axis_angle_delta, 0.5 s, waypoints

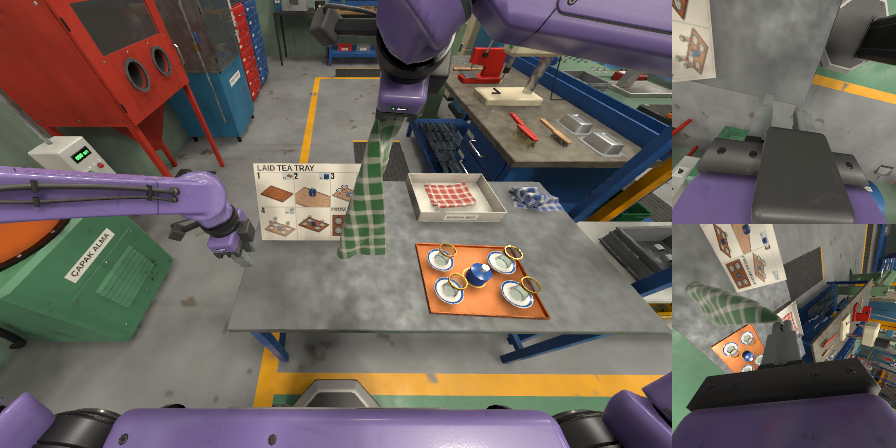R 488 -84 1389, 68 -9 -73, 72 -11 68, 2. L 420 216 1072, 5 -7 -100, -100 -4 -4, 31. Base. Head 0 50. Camera 127 0 1541, 64 0 -77, 0 -100 0

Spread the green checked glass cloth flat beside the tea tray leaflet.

right position: -0.2 -0.7 -1.7; rotation: 0.09 0.23 -0.97 24.0; gripper: 0.5
left position: -0.2 -6.5 -5.8; rotation: -0.77 -0.47 0.44 16.5
